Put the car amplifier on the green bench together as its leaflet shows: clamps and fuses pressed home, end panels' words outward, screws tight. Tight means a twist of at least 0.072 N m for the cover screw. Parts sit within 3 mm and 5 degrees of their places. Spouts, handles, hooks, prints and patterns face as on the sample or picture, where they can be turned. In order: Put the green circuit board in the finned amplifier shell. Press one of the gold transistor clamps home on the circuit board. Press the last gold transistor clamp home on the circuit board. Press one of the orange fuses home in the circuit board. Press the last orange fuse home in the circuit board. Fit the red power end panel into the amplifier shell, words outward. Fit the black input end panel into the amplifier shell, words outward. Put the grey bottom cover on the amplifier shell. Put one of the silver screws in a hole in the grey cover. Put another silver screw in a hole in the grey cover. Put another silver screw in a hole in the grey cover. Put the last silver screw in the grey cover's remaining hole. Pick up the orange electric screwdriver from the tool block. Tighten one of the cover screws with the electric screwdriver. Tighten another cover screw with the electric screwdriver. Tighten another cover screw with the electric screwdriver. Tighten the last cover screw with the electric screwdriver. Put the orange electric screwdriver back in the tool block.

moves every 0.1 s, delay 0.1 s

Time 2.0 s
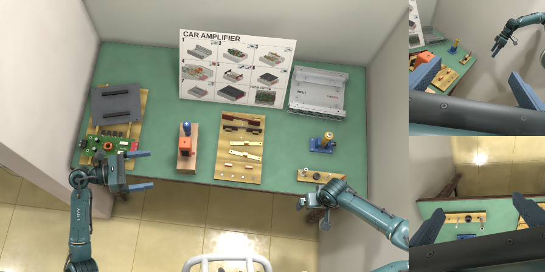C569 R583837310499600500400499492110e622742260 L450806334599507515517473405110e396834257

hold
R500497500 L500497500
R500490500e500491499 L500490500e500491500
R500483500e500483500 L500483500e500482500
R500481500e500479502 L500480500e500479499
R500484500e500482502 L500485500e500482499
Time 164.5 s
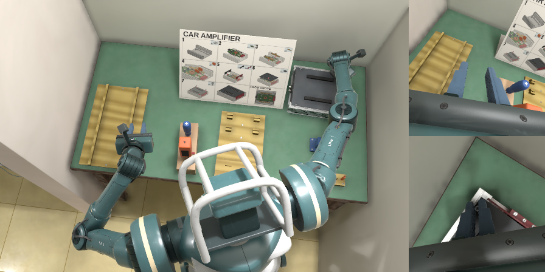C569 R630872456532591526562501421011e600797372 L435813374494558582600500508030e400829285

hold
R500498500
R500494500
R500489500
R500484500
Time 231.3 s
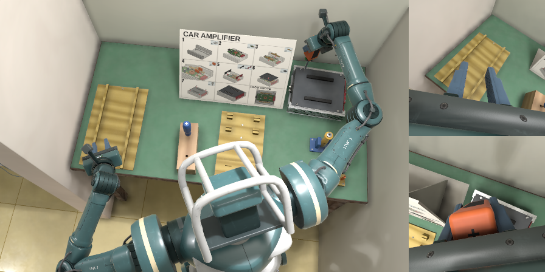C569 R589831461483593534590500544042e612784368 L404816359471557577594500535030e393822257

R496505511
R497506507
R498506503
R500506501
R500506501
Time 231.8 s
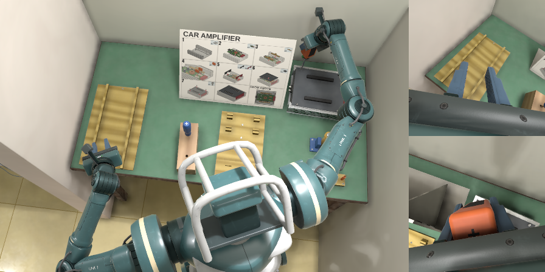C569 R587834466483593534590500544042e606785372 L404816359471557577594500535030e393822257

R500506500
R500508501500500500500
hold
hold
hold
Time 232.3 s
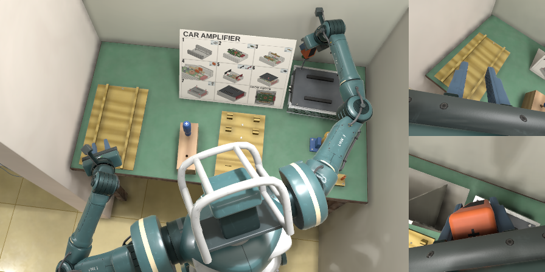C569 R587834466483593534590501544042e605785373 L404816359471557577594500535030e393822257

R500508500
hold
R500508501
R500508501
hold
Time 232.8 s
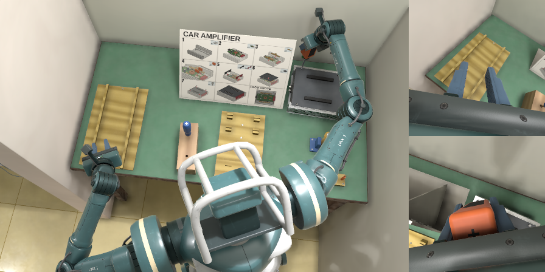C569 R587834466483593534590500544042e606785373 L404816359471557577594500535030e393822257

hold
R500508500
hold
R500508501
R500508501
